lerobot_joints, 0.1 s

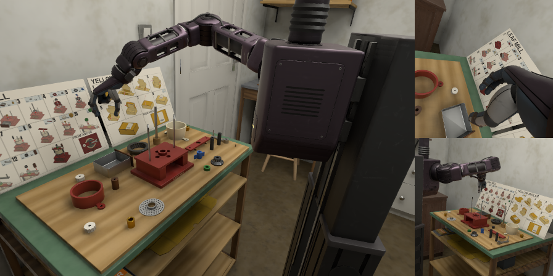R joints 110 40 -119 98 74 -43 50, 578 -112 245, 1 2 -100, 94 33 2, 42, tips 12 12 105, 20 67 106, 5 67 105, -9 34 56, -18 33 50. Torso joints 709. Base. Camera 130 542 523, 17 -89 -43, -98 -21 5
{"j1.pos": 110.2, "j2.pos": 39.8, "j3.pos": -119.4, "j4.pos": 98.5, "j5.pos": 74.2, "j6.pos": -42.6, "j7.pos": 50.3, "grip.pos": 53, "thumb_x.pos": 12.4, "thumb_y.pos": 12.0, "thumb_z.pos": 104.5, "index_x.pos": 20.1, "index_y.pos": 67.0, "index_z.pos": 105.5, "middle_x.pos": 5.2, "middle_y.pos": 66.9, "middle_z.pos": 105.2, "ring_x.pos": -8.7, "ring_y.pos": 33.8, "ring_z.pos": 55.6, "little_x.pos": -18.2, "little_y.pos": 33.0, "little_z.pos": 49.7, "t1.pos": 709.0, "forward.pos": 0.0, "left.pos": 0.0, "turn_left.pos": 0.0}

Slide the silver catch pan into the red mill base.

{"j1.pos": 107.4, "j2.pos": 42.7, "j3.pos": -119.4, "j4.pos": 95.6, "j5.pos": 81.5, "j6.pos": -37.2, "j7.pos": 33.4, "grip.pos": 68, "thumb_x.pos": 12.5, "thumb_y.pos": 5.5, "thumb_z.pos": 104.4, "index_x.pos": 20.0, "index_y.pos": 73.0, "index_z.pos": 105.4, "middle_x.pos": 5.1, "middle_y.pos": 73.4, "middle_z.pos": 105.0, "ring_x.pos": -8.8, "ring_y.pos": 33.8, "ring_z.pos": 55.7, "little_x.pos": -18.0, "little_y.pos": 33.0, "little_z.pos": 49.8, "t1.pos": 708.9, "forward.pos": 0.0, "left.pos": 0.0, "turn_left.pos": 0.0}
